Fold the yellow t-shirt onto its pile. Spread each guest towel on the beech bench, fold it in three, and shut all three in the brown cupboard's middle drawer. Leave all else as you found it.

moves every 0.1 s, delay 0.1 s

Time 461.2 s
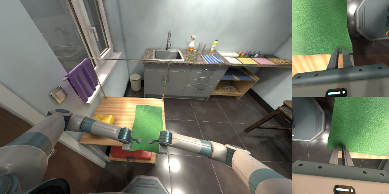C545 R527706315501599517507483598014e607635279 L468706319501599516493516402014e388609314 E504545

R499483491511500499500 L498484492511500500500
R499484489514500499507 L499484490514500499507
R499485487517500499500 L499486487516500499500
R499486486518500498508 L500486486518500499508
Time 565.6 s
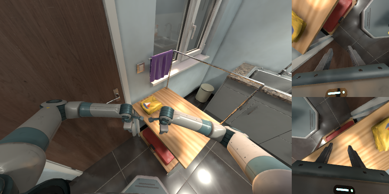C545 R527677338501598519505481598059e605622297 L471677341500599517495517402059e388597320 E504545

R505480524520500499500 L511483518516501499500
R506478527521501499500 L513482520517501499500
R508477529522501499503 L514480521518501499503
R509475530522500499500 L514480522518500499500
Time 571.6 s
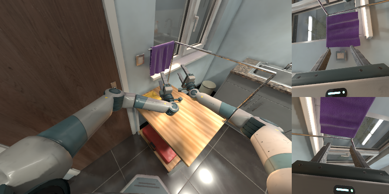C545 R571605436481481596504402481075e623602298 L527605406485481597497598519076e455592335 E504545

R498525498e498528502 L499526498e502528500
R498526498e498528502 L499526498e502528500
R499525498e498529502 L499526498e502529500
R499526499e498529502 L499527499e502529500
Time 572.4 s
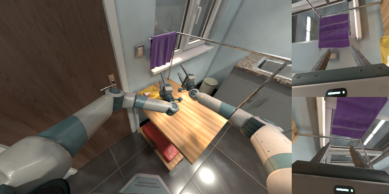C545 R571606437481481596504402481075e623602298 L527605406485481597497598519076e455592335 E504545

R498521498e499526502 L498521499e501525501
R498515498e500521503 L498516499e500520501
Re500513502
R499502499
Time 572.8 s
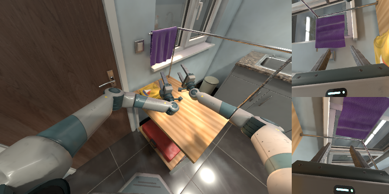C546 R571604436481481596504402481075e624602298 L526603406485481597497598519076e455591336 E504545

hold
hold
hold
B501500501
B507502501
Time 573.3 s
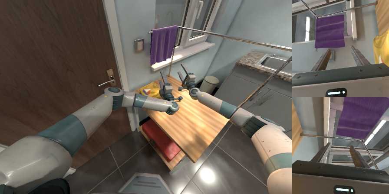C545 R571603437481481596504402481075e624602298 L526603406485481597497598519076e455591336 E504545

B517506502
B529510503
B538513504
B544515505
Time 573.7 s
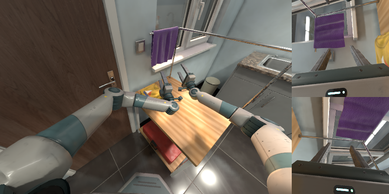C545 R570603438481481596504402481075e622602302 L526603407485481597497598519076e454592339 E504545

B544515505
B539514504
B531511503
B520507503
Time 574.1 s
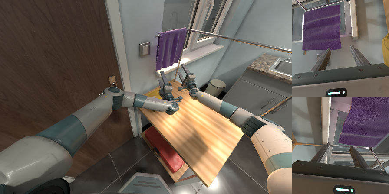C546 R571604436481481596504402482075e624602298 L526604406485481597497598519076e455591336 E504545

hold
hold
hold
hold
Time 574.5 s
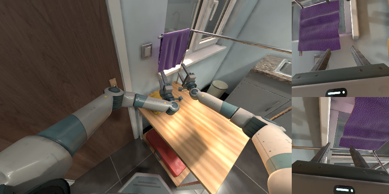C545 R571603436481481596504402481075e624602298 L527603405485481597497598519076e455591336 E504545

hold
hold
hold
hold
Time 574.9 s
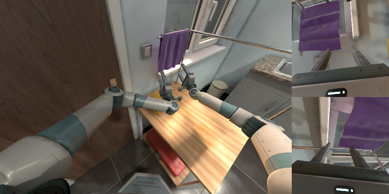C546 R570604437481481596504402482075e624602298 L526603406485481597497598519076e455591335 E504545

hold
hold
hold
R498498501501500500500 L499498501501500500500
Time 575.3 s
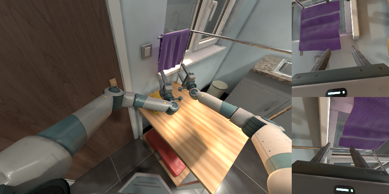C545 R571604437481481596504402481075e624602298 L526603406485481597497598519076e455591336 E504545

R497497504502500500500 L499498503502500500500
R497496508504500501500 L499496507504500501500
R496495511506500501500 L499496510506500501500
R495495514507500501500 L498494513507500501500
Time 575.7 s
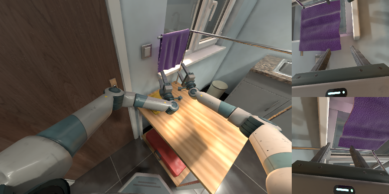C545 R570603439482478596504403478075e621603300 L526603408485478596496597522076e456591336 E504545

R494494516508500501500 L499493515508500501500
R494492517509500502500 L498492515509500501500
R494491516509500502500 L498491515509500501500
R494491516509500502500 L498491515509501501500
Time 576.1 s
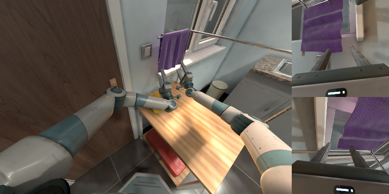C545 R569602444482470594506405470075e616605303 L526601412485470594495595530076e457592335 E504545

R494490515508500501500 L497490515508501502500
R495489515508500501500 L497489515508500502500
R495487514507500501500 L497488515507500501500
R495488513506500501500 L497488513506500501500
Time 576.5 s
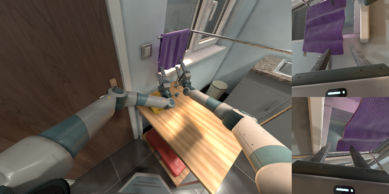C546 R568599449482461590507408462075e608604309 L526598418486461591494592539076e459592335 E504545

R497488511505500501500 L497488511505500501500
R496490508504500501500 L497490509504500501500
R497492505503501501500 L497492506503500500500
L498495503
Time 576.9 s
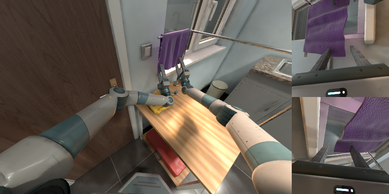C546 R567596453482456588509410457075e601601314 L525595422486456589493590544076e461591335 E504545

hold
R499497499501500500500 L498498500501500500500
R499498499500500500490 L499498499501500500489
hold
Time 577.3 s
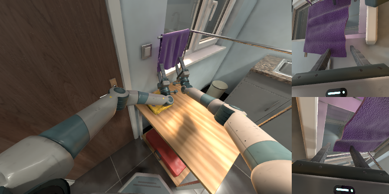C546 R567595454483455588509411455075e599601315 L525594422486455588493589545073e461591335 E504545

hold
hold
hold
R499498498501500500489 L498499499500500500489
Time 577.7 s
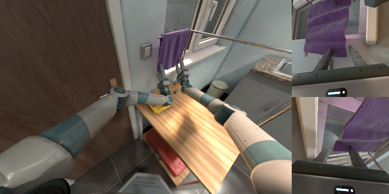C546 R567595454483455588509411456065e599601315 L525594422486454588493589545065e462591334 E504545

hold
hold
R498498498
hold
hold
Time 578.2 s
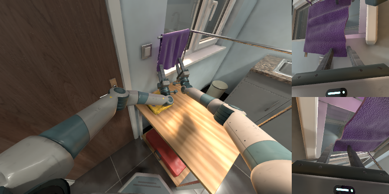C546 R567595454483454587509411455054e599601315 L525594422486454588493589545054e461591334 E504545

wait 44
R499498498500500499490 L499499498500500500489
hold
R499498498500500500497
hold
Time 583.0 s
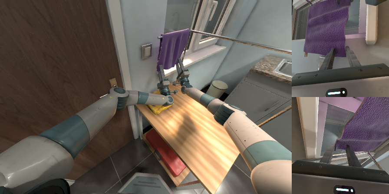C546 R567595454483454587508411455041e599601315 L525594422486454588493589545043e461591334 E504545

R498498498500500500490 L499498499500500500490
R498498498500500500490
hold
hold
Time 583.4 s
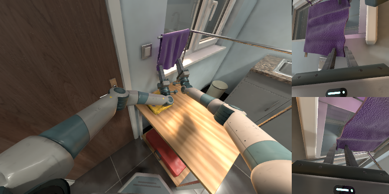C546 R567595454483454587509411455031e599601315 L525594422486454588493589545033e461591334 E504545

R499498498500500500493 L499499499500500500491
hold
R499498498500500500491 L498499499500500500491
hold
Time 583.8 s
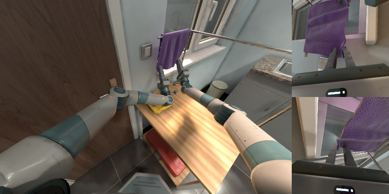C546 R567595454483454587509411455015e599601315 L525594422486454588493589545015e461591335 E504545

R499499498500500500485 L498499498500500500493
L499498498500500499493
L499498499500500499495
hold
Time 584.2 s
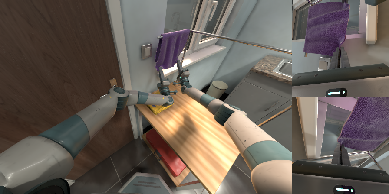C546 R567595454483454587509411455003e599601315 L525594422486455588493589545003e461591335 E504545

L499499499
R498498499
hold
hold
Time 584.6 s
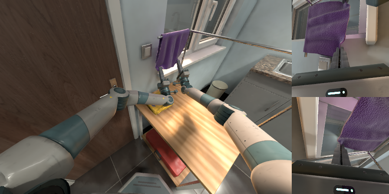C546 R567595454483454587509411455003e599601315 L525594422486455588493589545003e462591334 E504545

hold
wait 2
R499498498
R500498497
hold
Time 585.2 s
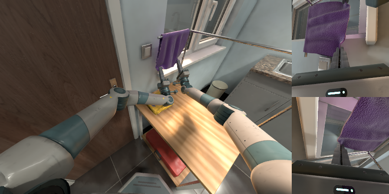C546 R567595454483454587509411455003e599601315 L525594422486455588493589545003e462591334 E504545

hold
R499498498
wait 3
R500497495499501499500 L499497497500501500500e501496501
R502496490498502499500 L500496495499501500500
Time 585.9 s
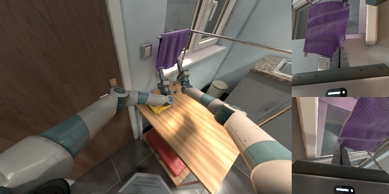C546 R567595453483454587509411455003e600601315 L525594422486455588493589545003e462591335 E504545

R505494484497503499500 L502494493497502500500
R507492479496503499500 L503493491496502500500
R508491474495504499500 L504492490495503500500
R509489471495504499500 L505492489494503499500
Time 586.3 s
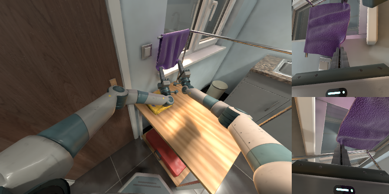C546 R569594449486458590507409458003e608604309 L526593421488458590494591542003e459588336 E504545

R509489468494504499500 L505491488494503499500
R510488468494505499500 L505491488494503499500
R510488467494505499500 L505491489494503499500
R509489468494505499500 L505491489494503500500
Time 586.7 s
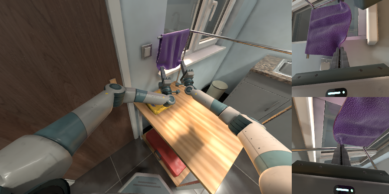C545 R572591440491464593504407465003e617607300 L528591417490464593496593536003e456586338 E504545

R509490468494505499500 L505491489494503500500
R509490468495505499500 L505491489494503500500
R510490467495505499500 L505491489494503499500
R509491467495504499500e525488484 L505491489495503499500
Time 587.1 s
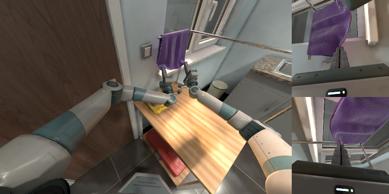C545 R576588430496470595502404470003e626606293 L530589414493470595497595530003e453583339 E504545

R509491467495504500500e524487484 L505491489495503499500
R509491467495504500500e522487485 L505491490495503500500
R509492467495505500500e520488485 L505491490495503500500
R509491467495505500500 L504492490495503500500
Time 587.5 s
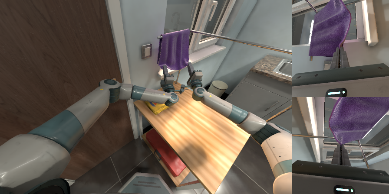C545 R579586421499475597500403475003e632602289 L532586412496475597498597525003e452581339 E504545

R509491467495505500500 L504492490495502500500
R509491467495505500500 L504492491495502500500
R509492467495505500500 L504491491495502500500
R509493467495505500500 L504492491495503500500
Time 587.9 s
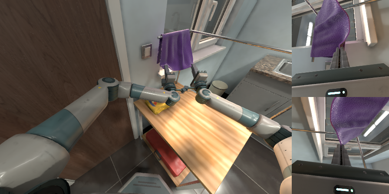C545 R582583411505480598499402480003e638598284 L534584409499480598499598520003e451579340 E504545

R508492467496505500500 L504492491495503499500e499491502
R508492467496505500500 L504492491495503499500
R507493469496504500500 L504493492496502500500
R507494473496504500500 L503494493496502500500
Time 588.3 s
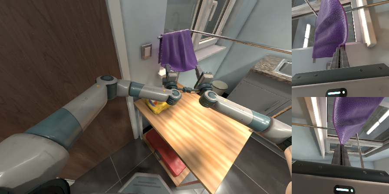C545 R585581400510486598499401486003e643595278 L535582406502486599500599514003e450576341 E504545

R505495479497503500500 L502495494
R503496484 L501496496498501500500
L500497497
R500498494499501500500
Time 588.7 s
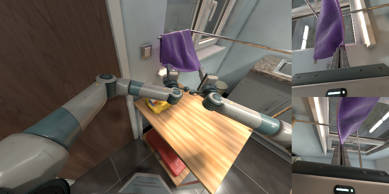C545 R587580394513489598498401489003e646594276 L536581405504489599500599511003e450575341 E504545

hold
R499498499
hold
L499499499
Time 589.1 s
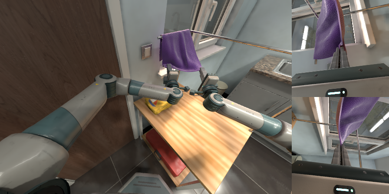C545 R588580393514490598498401490003e646594276 L536581405504489599500599511003e450575341 E504545

hold
hold
hold
L500499499
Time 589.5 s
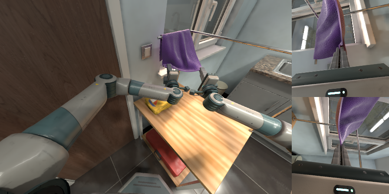C545 R588580393514490598498401490003e646594276 L537581405504489599500599511003e450575341 E504545

hold
hold
R499499499
hold
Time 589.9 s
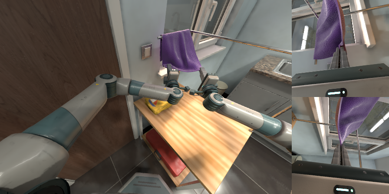C545 R588580393514490598498401490003e646594276 L537581405504489599500599511003e450575341 E504545

hold
hold
hold
hold
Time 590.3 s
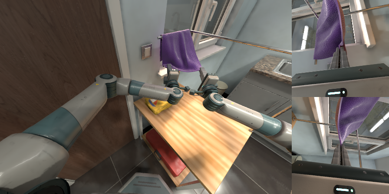C545 R588580393514490598498401490003e646594276 L537581405504489599500599511003e450575341 E504545

hold
L498498499
R499496499e501494502 L498495499
R499490499e501489502 L498490499e500492500
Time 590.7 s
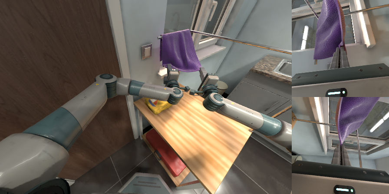C545 R588580393514490598498401490003e646593276 L537581405504489599500599511003e450575341 E504545

R498483499e500482502 L499483499e501485500
R498476499e500477501 L499476499e501478500
R498470499e500473501 L499470498e501473500
R499465499e500470501 L499465498e500470500
